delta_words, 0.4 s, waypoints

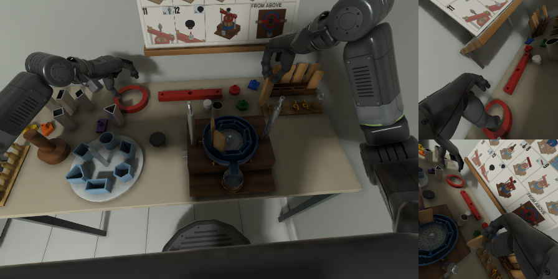R 167 367 414, -3 100 -4, -57 2 82, 4, tips 15 37 124, 23 56 125, 7 57 125, -10 43 56, -22 41 51. L -272 472 493, 13 97 22, -50 26 -83, 70, tips 15 -4 124, 23 -89 125, 6 -89 125, -10 -41 65, -22 -39 59. Base. Head -4 57. Camera 623, 0 86 51, 100 0 0

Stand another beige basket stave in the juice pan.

R left 50 down 16 near 84 tipaway 1 ccw 11 tipleft 1 close 4t503517494i498491497m499492496r500500500l500500500 L down 1 close 1t500499500i500500500m500500500r500500499l500500500 B500500500
